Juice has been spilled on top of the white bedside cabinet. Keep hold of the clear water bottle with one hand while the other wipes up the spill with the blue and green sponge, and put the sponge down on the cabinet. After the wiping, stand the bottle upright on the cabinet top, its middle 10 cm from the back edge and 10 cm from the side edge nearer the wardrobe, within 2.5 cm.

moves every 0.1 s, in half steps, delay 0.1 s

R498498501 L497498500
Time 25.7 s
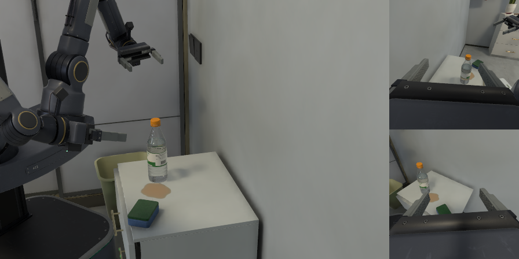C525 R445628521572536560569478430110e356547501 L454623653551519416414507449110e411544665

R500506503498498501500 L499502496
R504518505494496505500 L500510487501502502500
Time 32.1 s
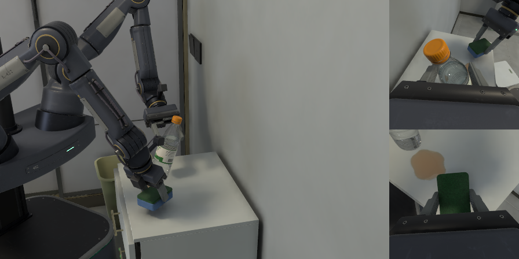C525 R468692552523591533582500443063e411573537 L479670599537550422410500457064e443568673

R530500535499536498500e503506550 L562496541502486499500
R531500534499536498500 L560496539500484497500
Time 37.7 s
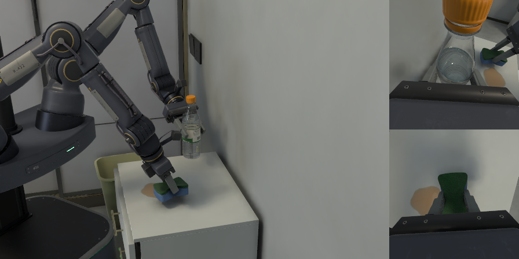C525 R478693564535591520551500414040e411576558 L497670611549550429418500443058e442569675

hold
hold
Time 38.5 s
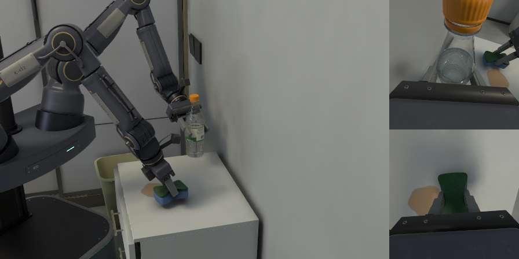C525 R478697564535592520551500414040e413578557 L499670613549550429418500443058e443570675

R480524533
R469508552
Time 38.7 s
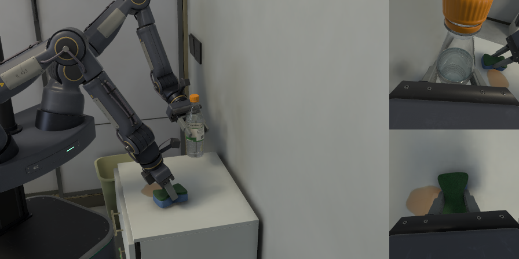C525 R477700566535591520551500414041e414580557 L499670612549550429418500443058e443570675

R459504564 L498496501
R459502564
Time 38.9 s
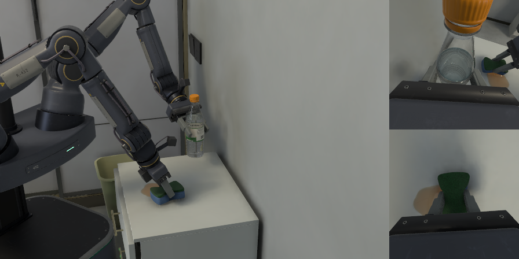C525 R474701572535591520551499414041e413580558 L499670612549550429418500443058e443570675

R459502564
R460502566
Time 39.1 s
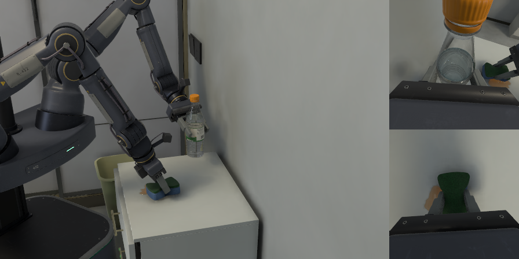C525 R470701578535591520551499414041e412579561 L499669613550550429418500443058e443570675

R459502564
R454502558
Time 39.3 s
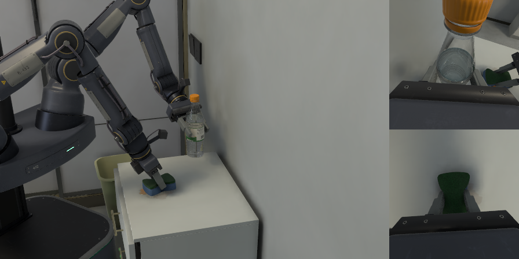C525 R467701584536591520551499414041e411578564 L499669613550550429418500443058e443570675

R447502526
R449502489
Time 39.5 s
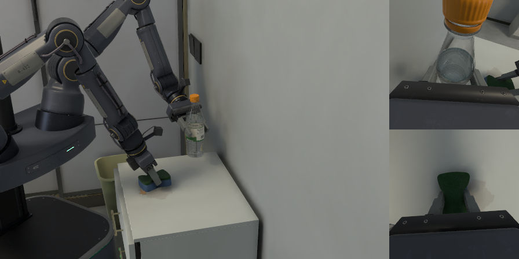C525 R462701589536591520551499414041e409577566 L499669613550550429418500443058e443570675

R474502457
R506502442
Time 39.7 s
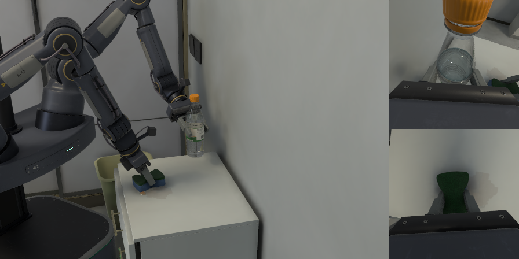C525 R458701587535591520551499414041e411576558 L499669613550550429418500443058e443569675

R526502435
R533500432
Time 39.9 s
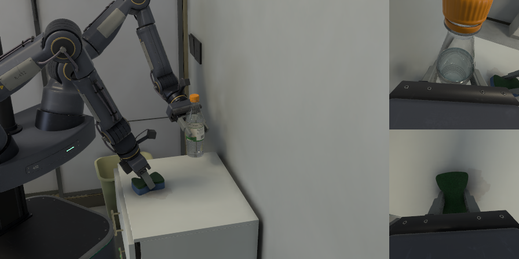C525 R460701582535591521551500414041e412576552 L499669613550550429418500443058e443569675

R536500432
R536500432
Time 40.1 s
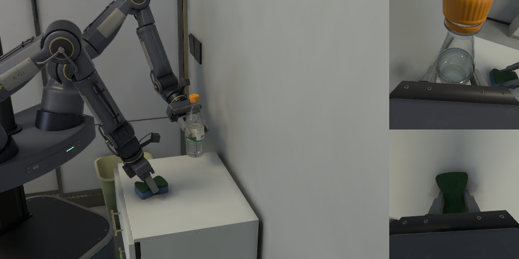C525 R463701575535591521551500414041e413576550 L499669613550550429418500443058e443570675

R534494433
R534484436
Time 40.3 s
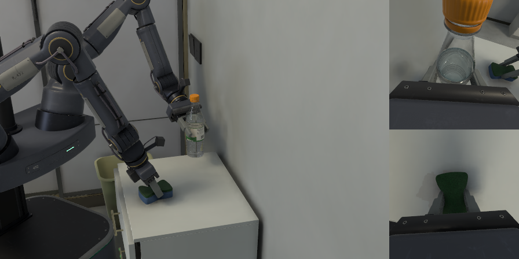C525 R467701569535591521551500414041e413576549 L499669613549550429418500443058e443570675

R535470438
R533462444
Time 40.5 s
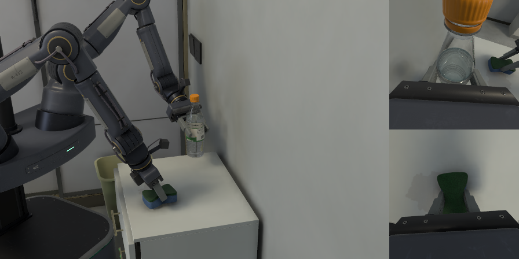C525 R471699562535591521551500414041e413576548 L499669613549550429418500443058e443570675

R527470456
R520484464
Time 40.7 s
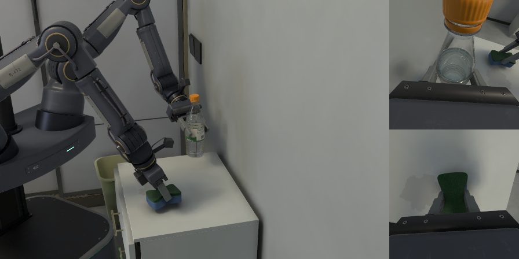C525 R474695557535591521551500414041e412575548 L499669613549550429418500443058e443569675

R511496479
hold
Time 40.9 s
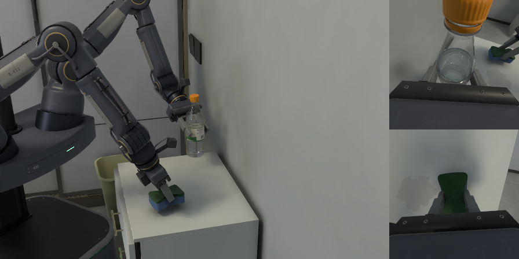C525 R476694554535591521551500414040e412575548 L499669613550550429418500443058e443569675

hold
hold
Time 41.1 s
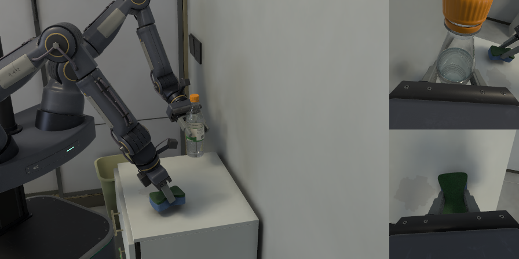C525 R476694553535591521551500414040e413575547 L499669613550550429418500443058e443569675

R498508501 L499504498
R498520501500500500540 L499514498
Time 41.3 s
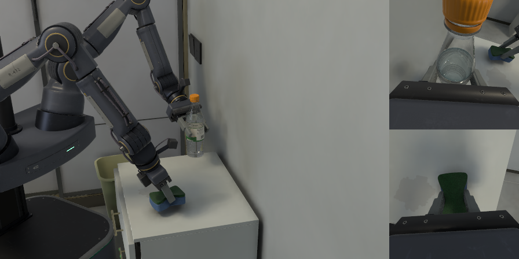C525 R476694553535591520551500414040e413575547 L499669613550550429418500443058e443569675

R499528498500500500540 L497526500
R499526498500500500540 L497532500
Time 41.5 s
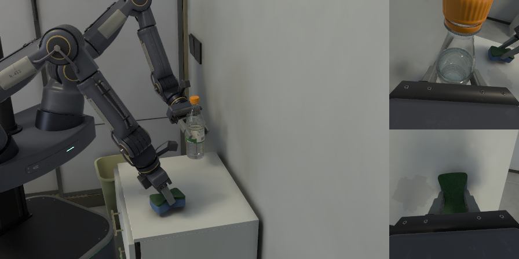C525 R477697553535592520551500414040e413577547 L499672612550550429418500443058e444571675

R499516498502500499540 L497534500
R498504501502500499540 L498530501
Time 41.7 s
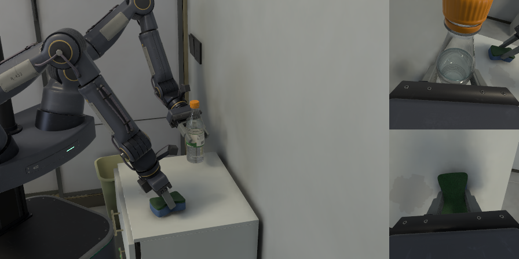C525 R477700553535592521551500414052e415579546 L499676612549550429418500443058e446574676

R497500500500500500529 L498524501
L497516500
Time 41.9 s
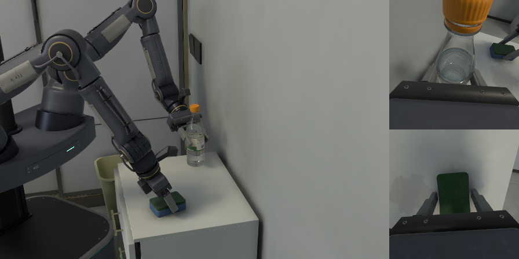C525 R477700553535591521551500414080e415580545 L499679613550550429418500443058e447578677

L497512500
R499498498 L497508500
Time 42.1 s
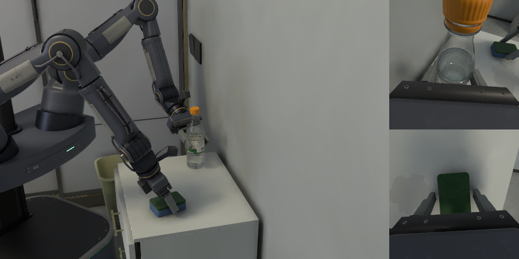C525 R476700553535592521551500414088e415580545 L499681612550550429418500443058e448580677

L498504501
L498498501
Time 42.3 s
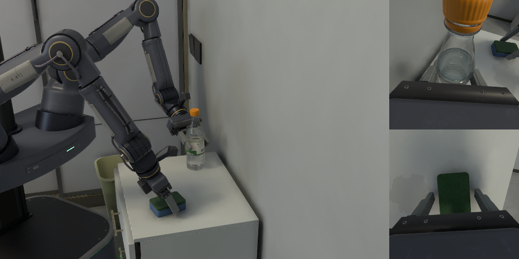C525 R476700553535592521551500414088e415580545 L499682612549550429418500443058e449581678

hold
hold
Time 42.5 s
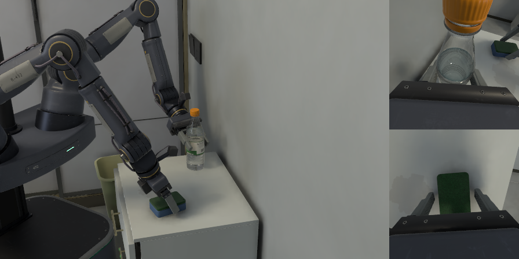C525 R476700553535591521551500414088e415580545 L499682612549550429418500443058e449581678

hold
hold
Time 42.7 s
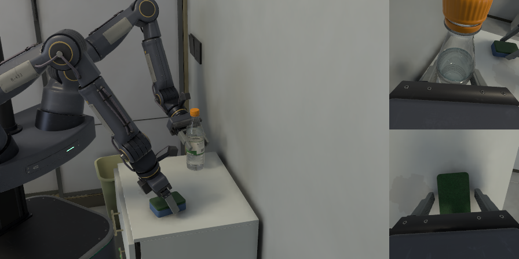C525 R476700553535592521551500414088e415580545 L499682612549550429418500443058e449581678

L498500501500500500529
hold
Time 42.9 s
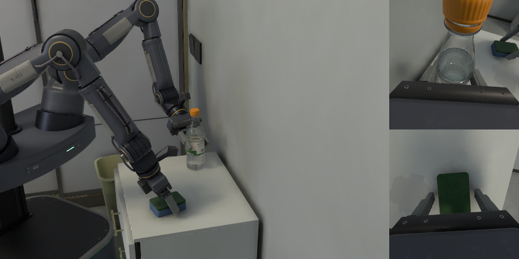C525 R476700553535592521551500414088e415580545 L499682612549550429418500443058e449581678

hold
hold
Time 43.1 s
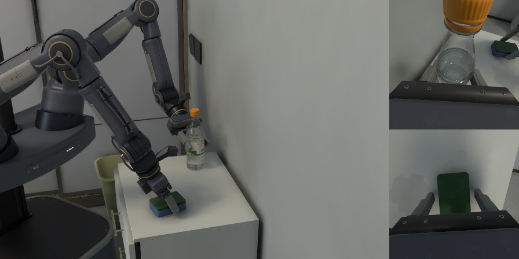C525 R476700553535592521551500414088e415580545 L499682613549550429418500443066e449581678

hold
hold
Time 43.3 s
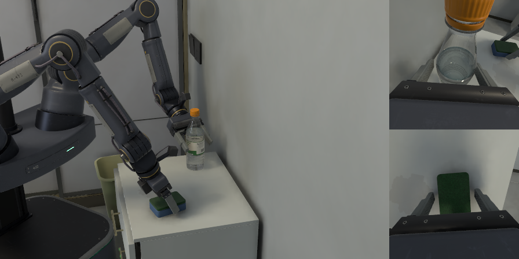C525 R476700553535592521551500414088e415580545 L499682613549550429418500443087e449581678

R496492498500500500503 L495494504502500499511
R492482496 L488490514
